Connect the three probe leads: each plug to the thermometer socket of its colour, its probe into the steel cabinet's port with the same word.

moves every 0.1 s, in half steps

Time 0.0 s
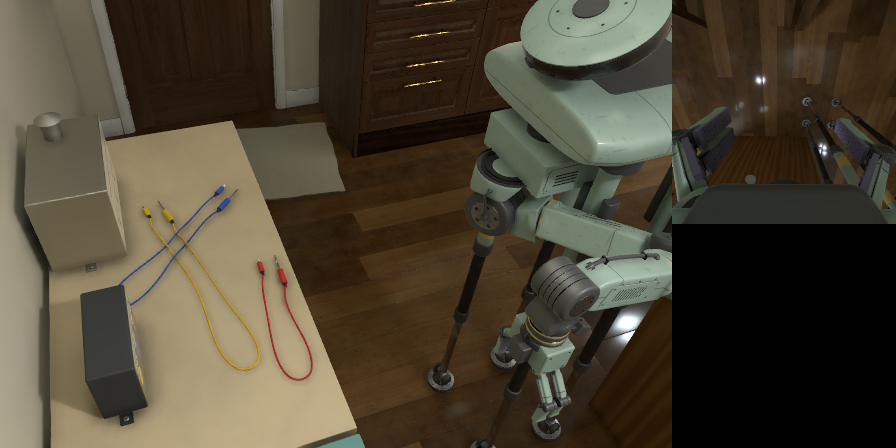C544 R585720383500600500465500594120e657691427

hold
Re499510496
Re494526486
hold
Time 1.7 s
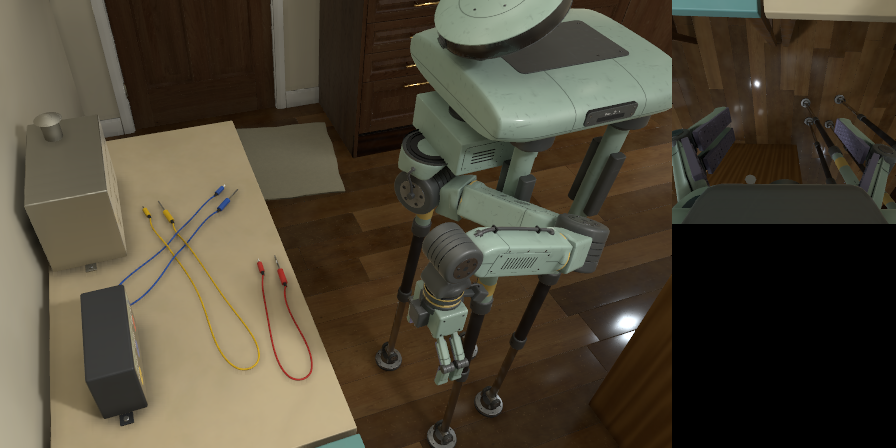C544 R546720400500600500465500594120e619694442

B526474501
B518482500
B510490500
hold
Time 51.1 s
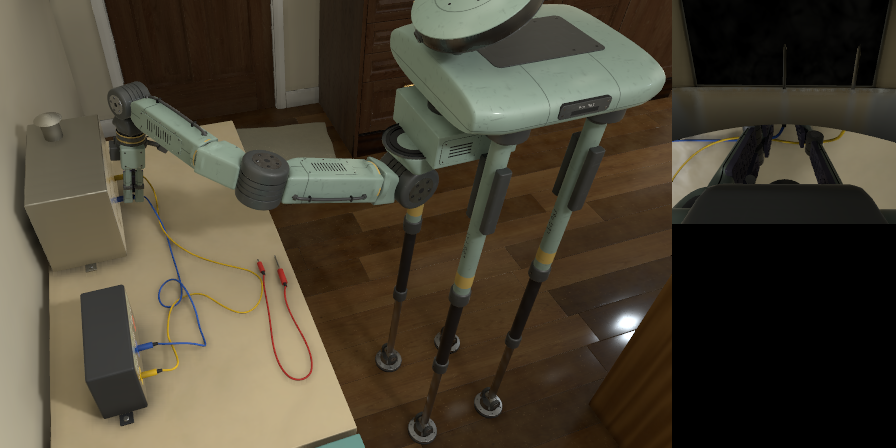C544 R386734520484599494467501594028e470687474

R551456498500510500500
R576448488501522498500
R591462465501536498500e557476423
R599480445499550496500e572490406
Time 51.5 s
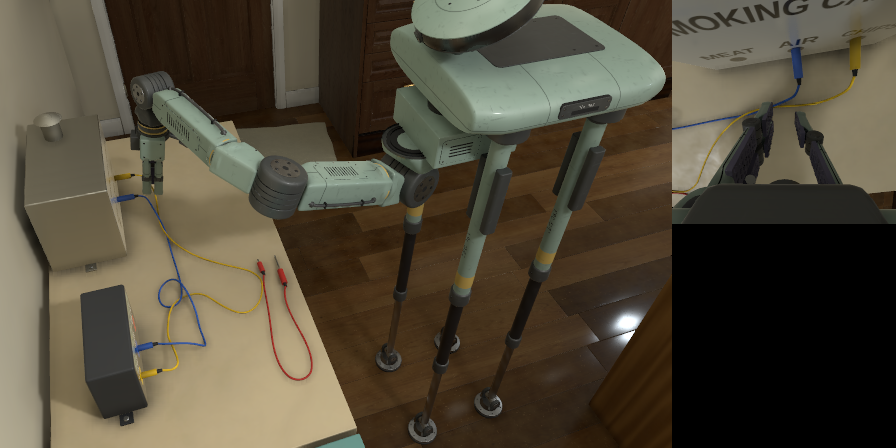C544 R402725516483599497486501599028e478682463

R602494433499560496500e580508402
R601500431502566494500e583522405
R601502429502568494500e585530414
R599502430500570494500e581536425
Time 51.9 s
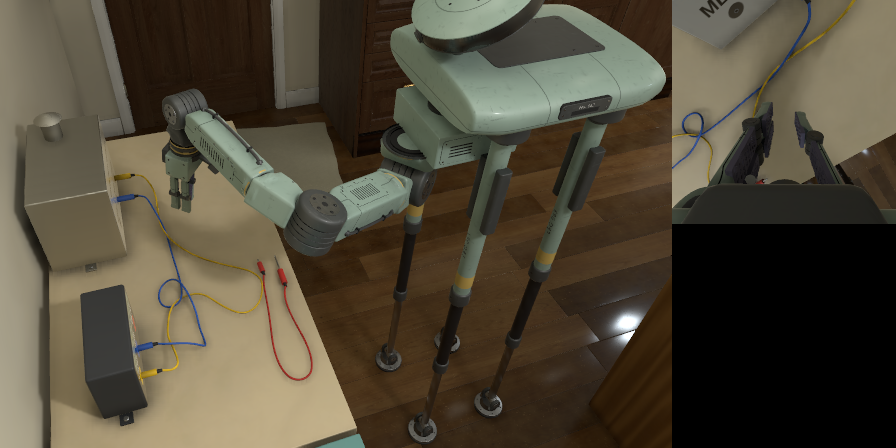C544 R424725501486599504534501594028e496685443

R599502428500572494500e584540432
R597502430500570494500e583542442
R599504428497568495500e597520451
R599506428497568495500e608504458
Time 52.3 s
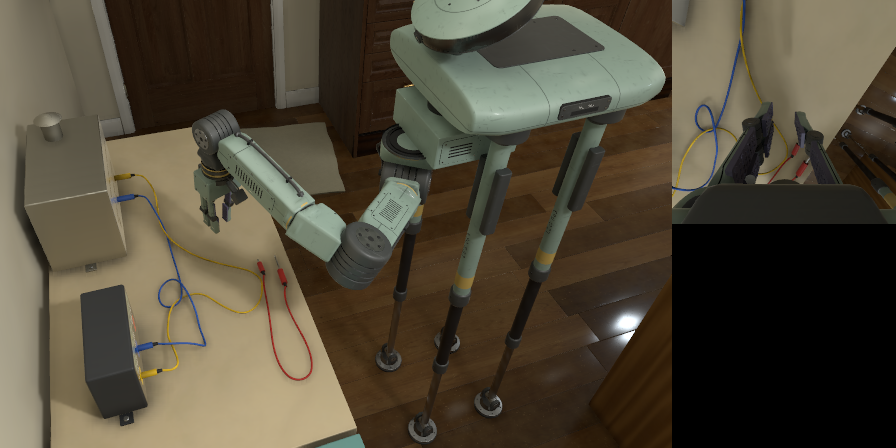C544 R445726486491599509576501565028e516692429

R596510432497560495500e611496467
R588520438499552498500e608498477
R568526451499538498500e589496486
R549530466499526498500e558508492
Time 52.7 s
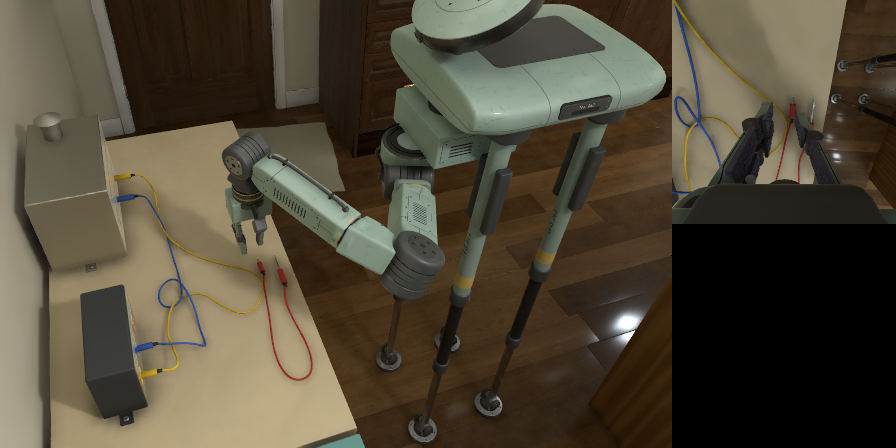C544 R462730474496599510593501536028e539692424

R529526479499516498500e533512495
R516520488
R510512493501502498500
R505508495
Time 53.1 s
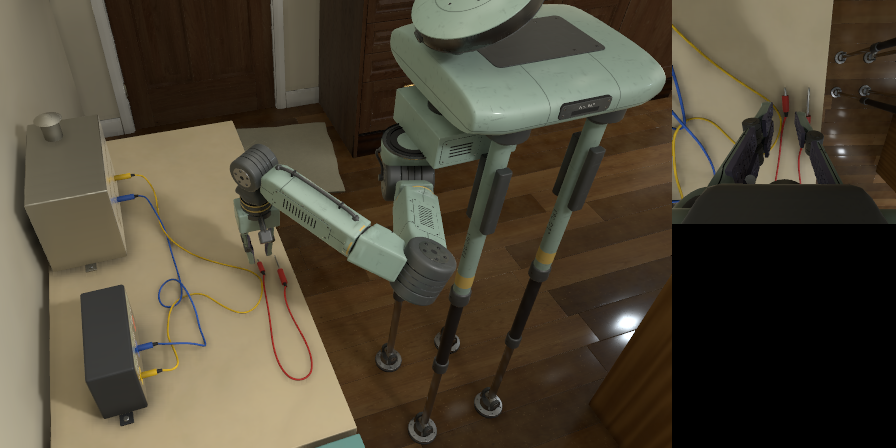C544 R466734471497599510595500531028e544695423

R503506497
hold
hold
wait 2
R497506510500500500493
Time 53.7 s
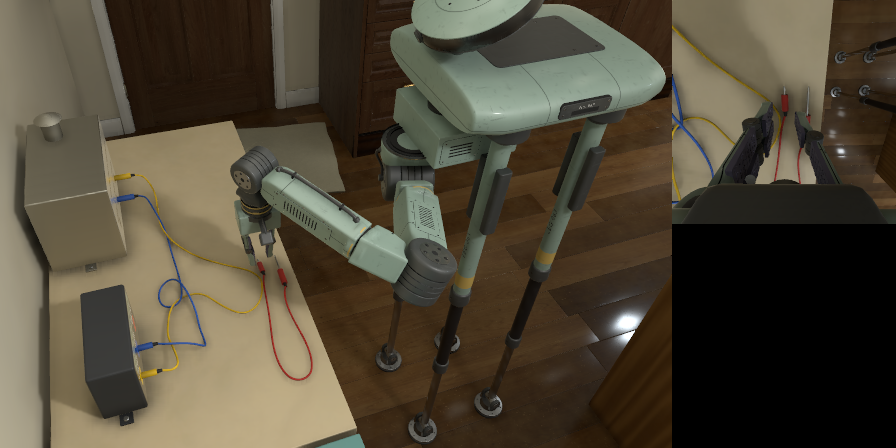C544 R466734471497599510595500531028e545695423

R494512521500498500500
R492524535500494500500
R491536541500492500500
R493544531500492500500e484508499
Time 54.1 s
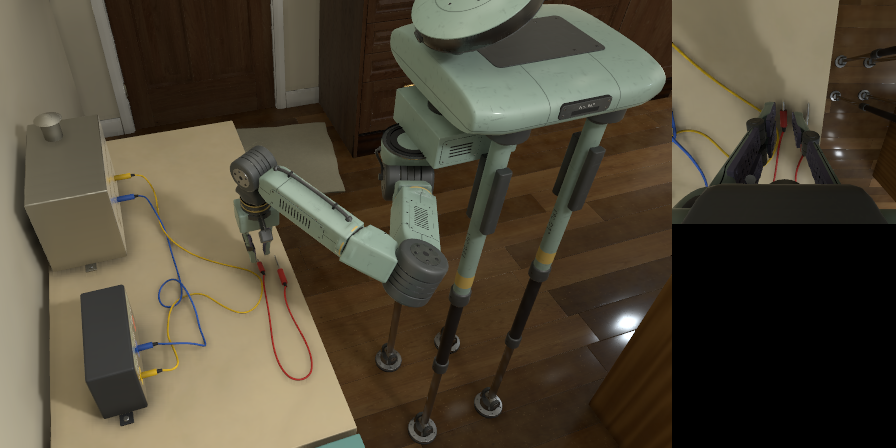C544 R464739478497599510594500535021e540696423

R498546514e494514498
R499534504e503512497
R500522500
R504512493
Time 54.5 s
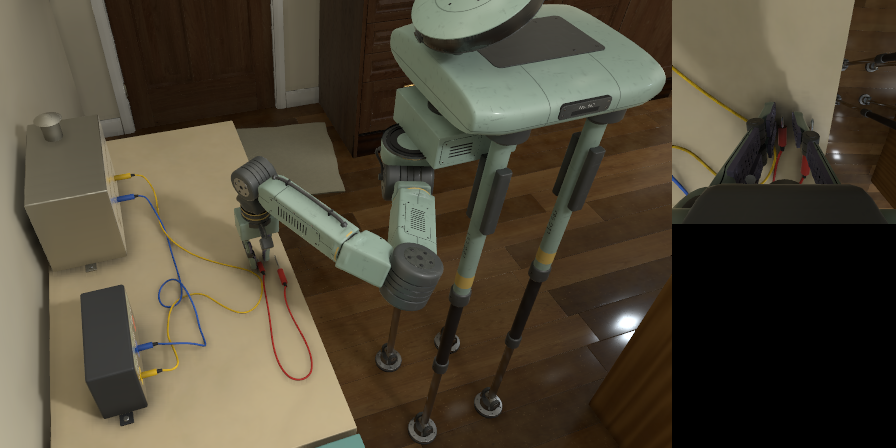C544 R464747480497599510593499537021e539698423

R506502485
R508502477
R510502474
R510502472
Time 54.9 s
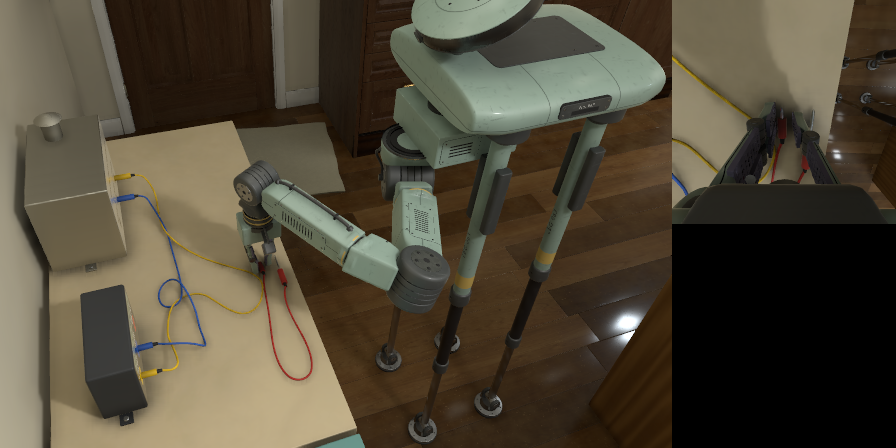C544 R466747476497599510593500536021e543700422

R510502472
R508502477
R506502485500500500479
hold
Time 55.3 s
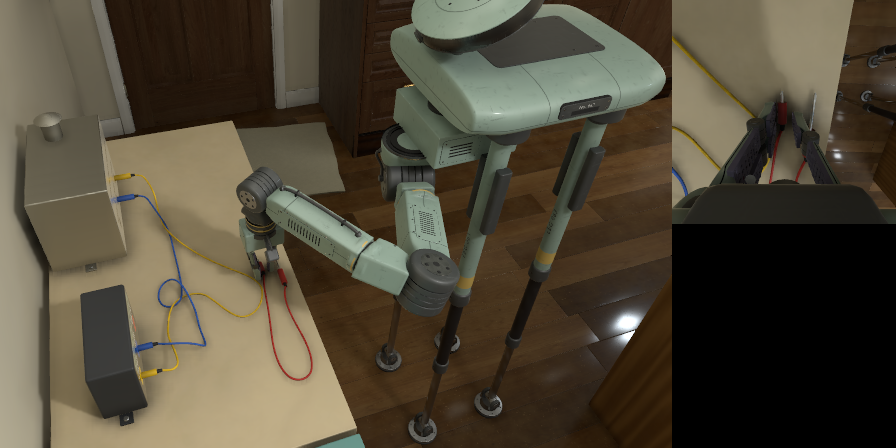C544 R467747471496599510593500536019e547701422

R501504496
hold
hold
hold
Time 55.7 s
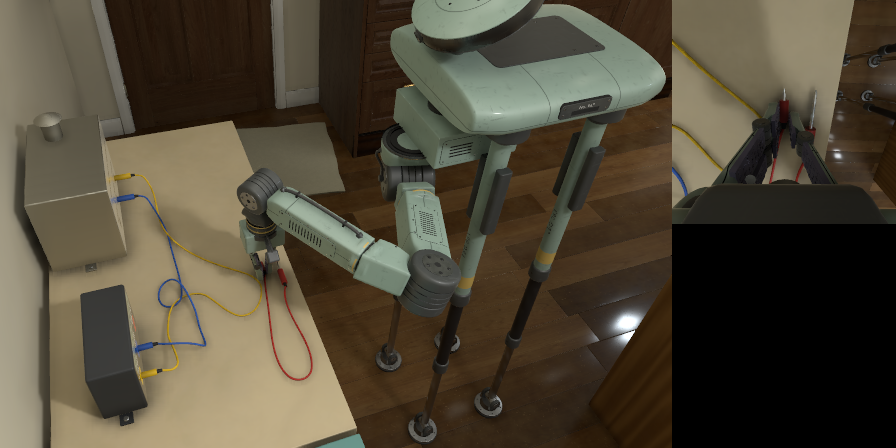C544 R467747471496599510593500536011e548701422

hold
hold
hold
hold
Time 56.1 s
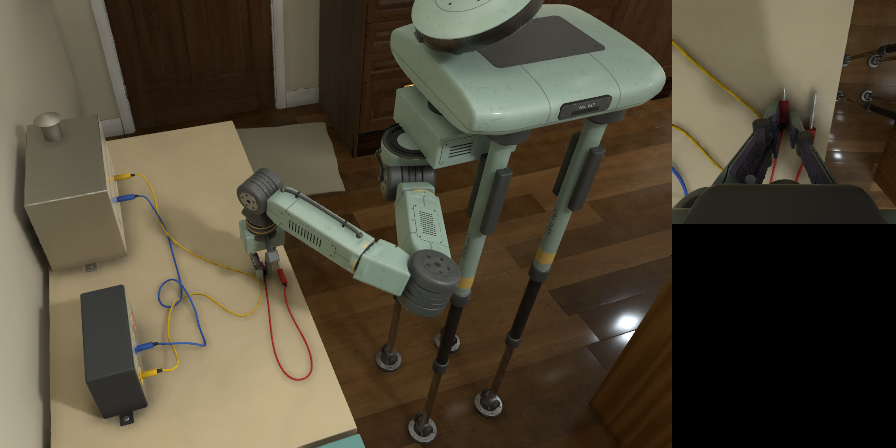C544 R467747471496599510593500536010e548701422

R498484499500496500500
R495460495500490500500e496472505
R483432481500468500500e497448510
R466416465500446500500e492434514
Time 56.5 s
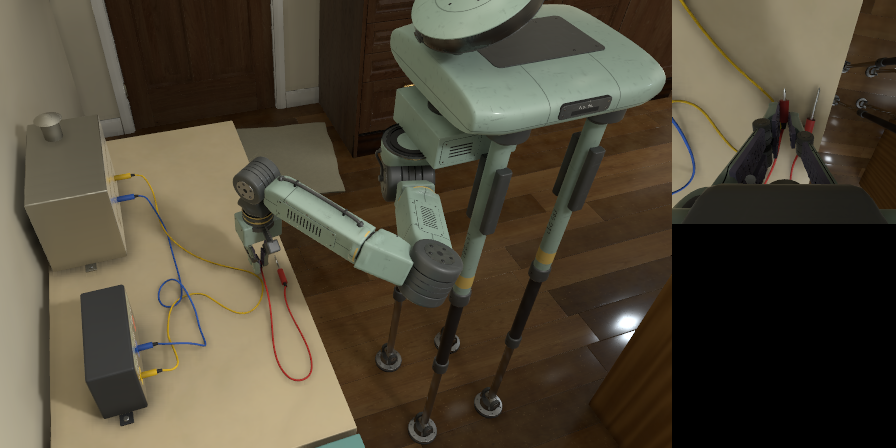C544 R465737468495599509586500552010e547696423

R450432448500432500500e485442515
R439462435500424500500e480454513
R435486428500422500500e474466511
R433498427498422501500e470474510
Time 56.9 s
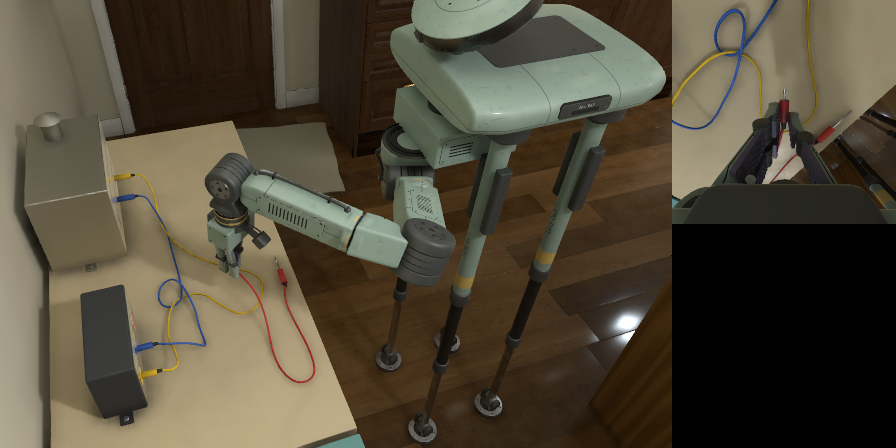C544 R452729454492600506545499589011e543685426

R433504429498424501500e466478511
R431506427498422501500e457480513
R428514424498424501500e447488512
R426522425498426501500e440496512
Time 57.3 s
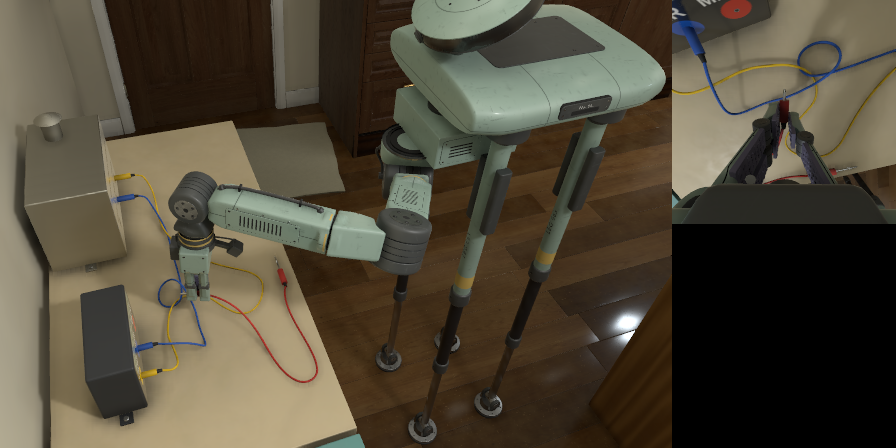C544 R437731438491600500489499599011e533681428

R430530447498444501500e443506511
R440532469498464501500e447510510
R455522483498482501500
R468512489
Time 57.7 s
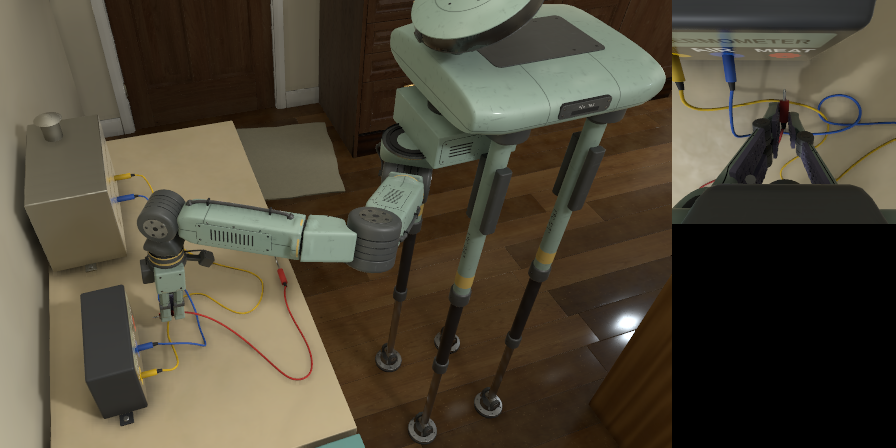C544 R425736431491600497466500594011e521683430

R481506495
R488504497
R492502498
hold
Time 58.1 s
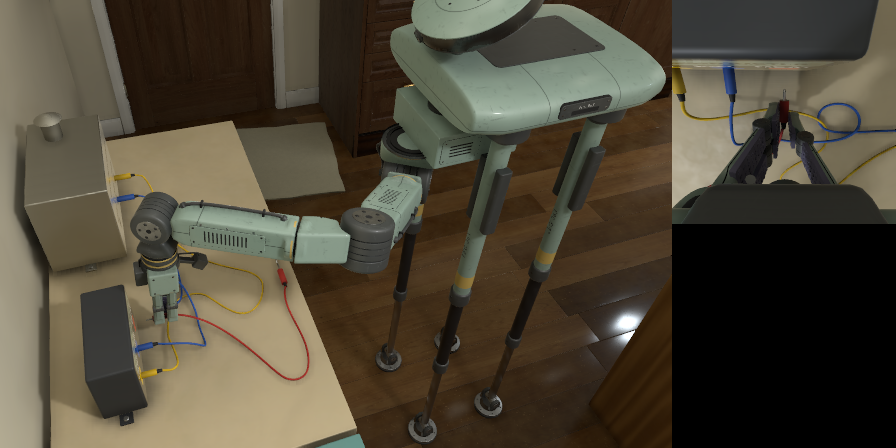C544 R423736431491599496466500594011e518684431

R498500499
hold
R500500500
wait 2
R498500499
R494500498
R490498497
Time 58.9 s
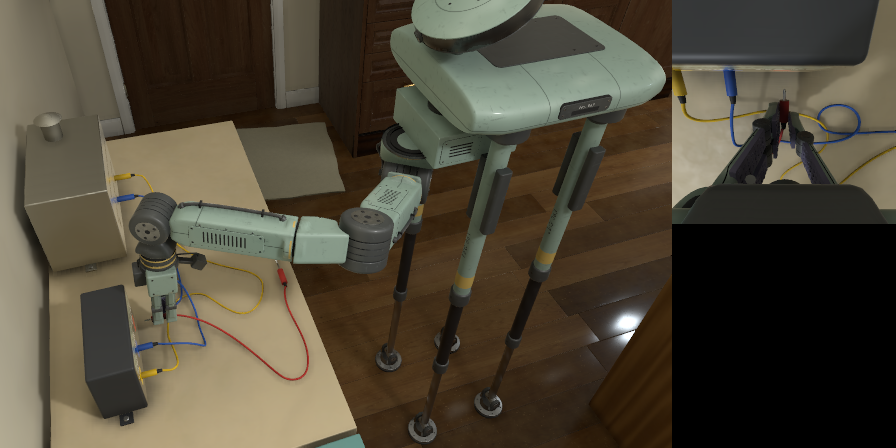C544 R422736430491599496466500594011e518684431

R490498497
R491498495
R491500495
R490500497
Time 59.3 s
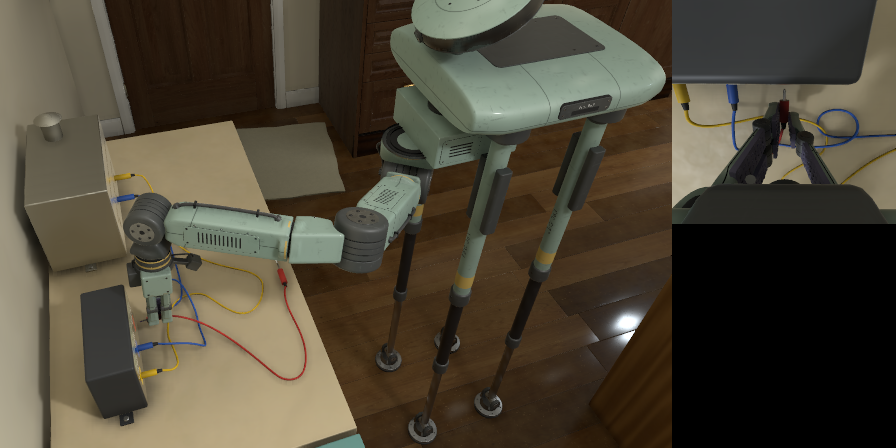C544 R420736429491600496467500594011e516685432

R488500497
R488500497
R491500495
R491500495
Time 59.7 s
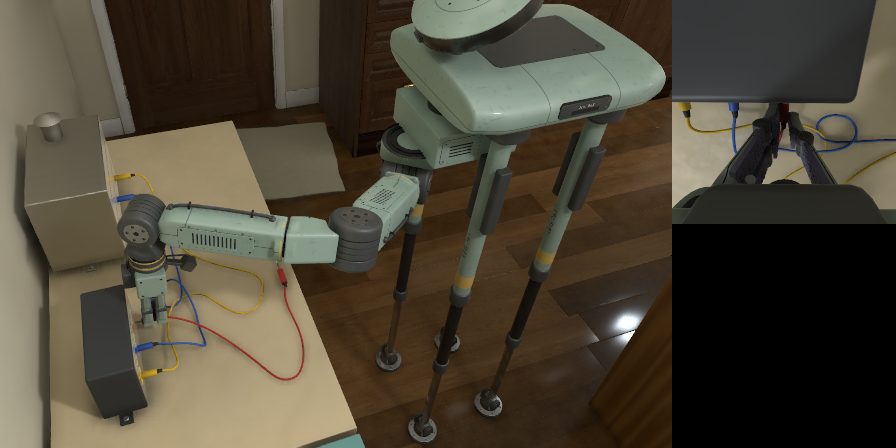C544 R418736429491600496466500594011e513685433

R490500497
R488500497
R488500497499500502500
R487500496
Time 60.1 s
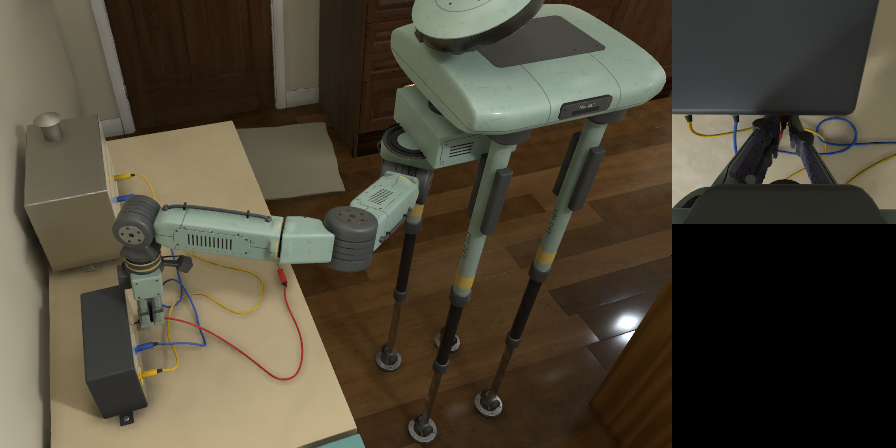C544 R416736428491600496466500594011e511686433

R485500496499500504500
R485500496e493496504
R481500495e492494506
R479500492
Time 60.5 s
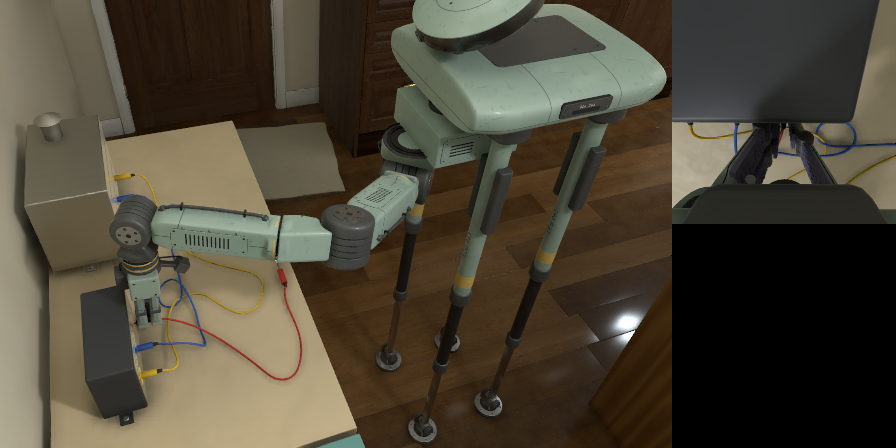C544 R415736428492600497467500594011e510685434

R477500492
R479500494
R498502499500500500500
hold
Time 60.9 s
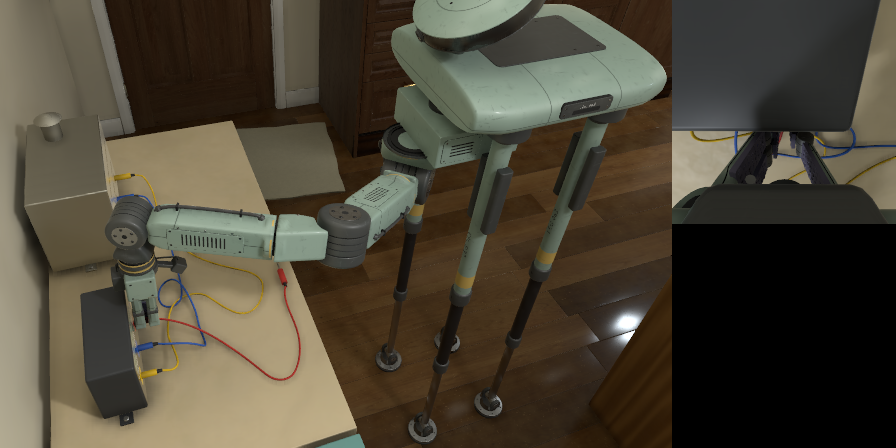C544 R414736427493600497467500594011e508686435

hold
hold
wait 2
R500502500501500498500
R504500501501500496500
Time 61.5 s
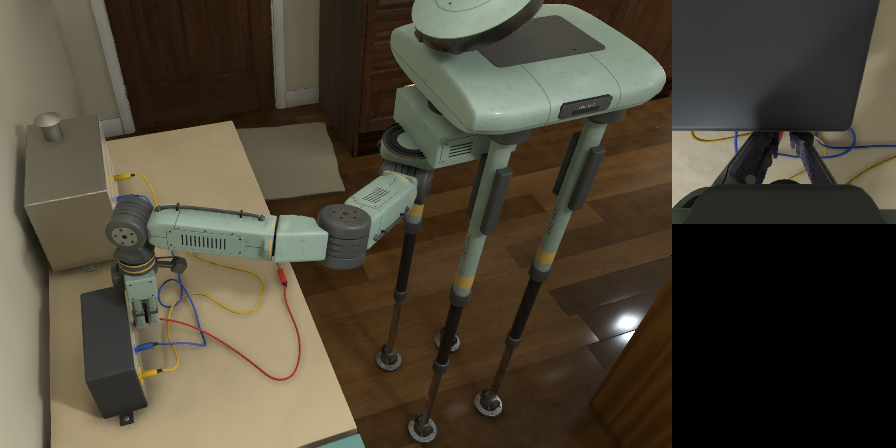C544 R414736427493600497467500594011e508686435

hold
hold
hold
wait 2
R504502501501500496517
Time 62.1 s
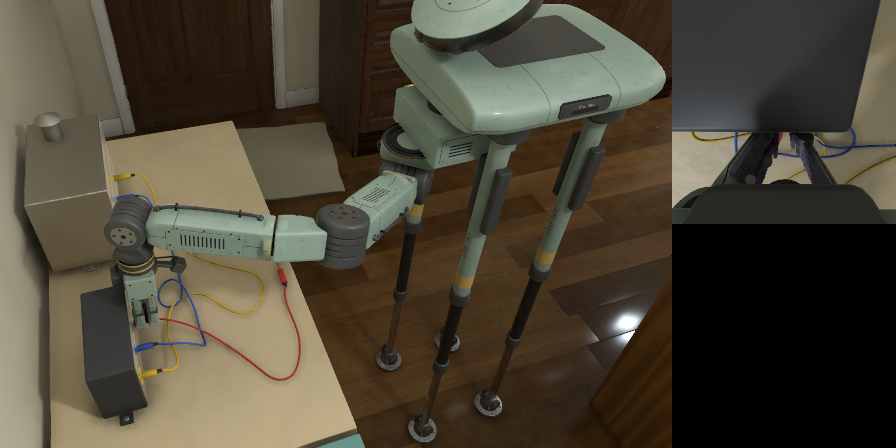C544 R414736427493600497467500594011e508686435

R502502501
R502502501501500498500
R500498500
R510486503
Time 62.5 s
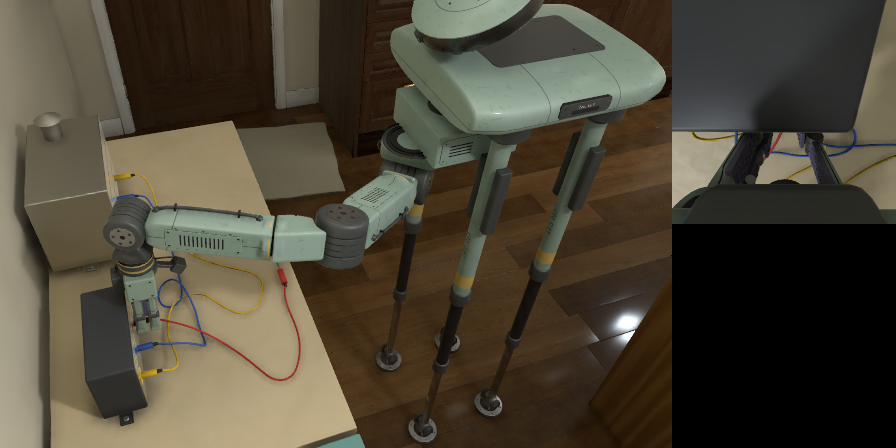C544 R415736428495600498467501594028e508686435

R523470508500502500500
R548456520500514500500e549470489
R572450533499530502500e574466481
R588460541501550502500e590478476
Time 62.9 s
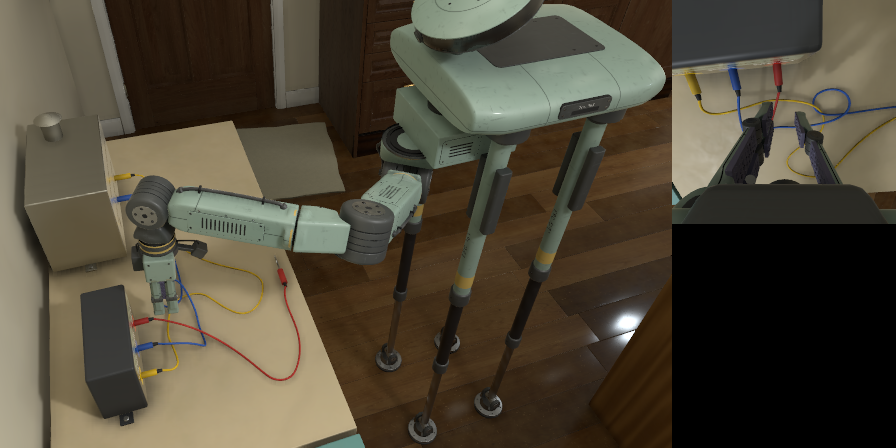C544 R427727433493600498482501598028e518680433

R595476548501564502500e593496472
R592490549503570503500e588508475
R586496549504574501500
R583500546504574501500
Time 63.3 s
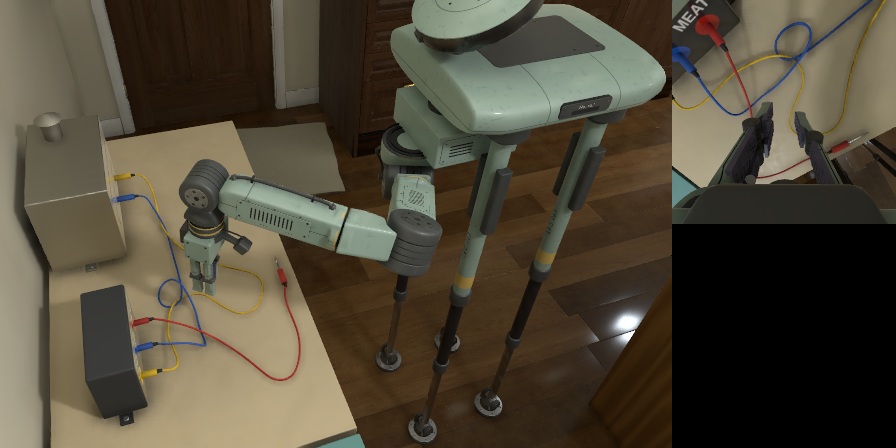C544 R446724444491600503534500594028e537681427

R583502546506574502500e565534483
R586502547506574502500e562534486
R586502547506572502500e555538489
R588510548506572502500e553546490
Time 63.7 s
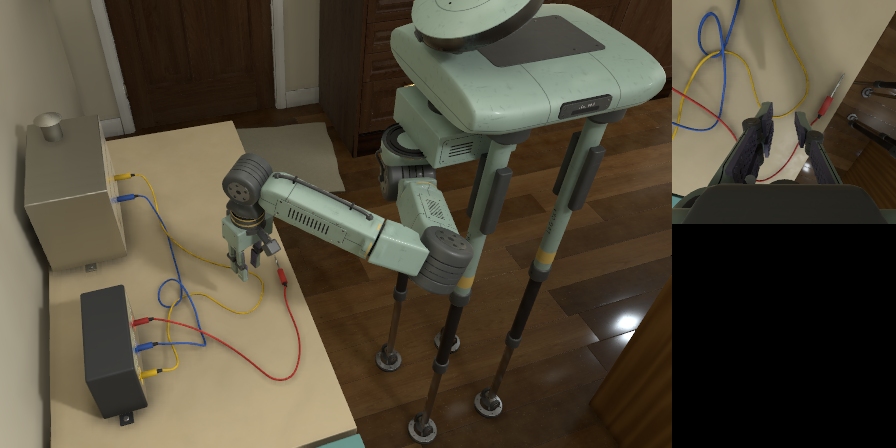C544 R464725454492599511578499563028e551689424

R586518547506566500500e555532497
R568526538504550499500e551508504
R548528528504534499500e539510503
R531526517502520499500
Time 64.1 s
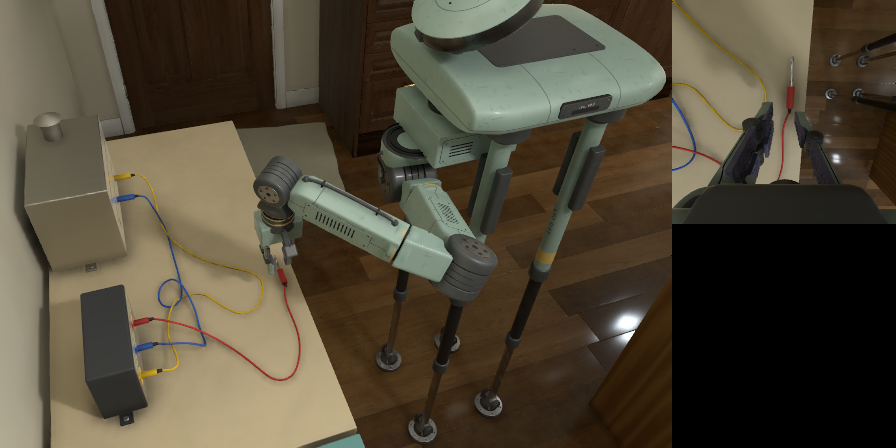C544 R478730461496599516594498534028e562693424

R516518509502510499500
R511512505
R507508504
R504506501
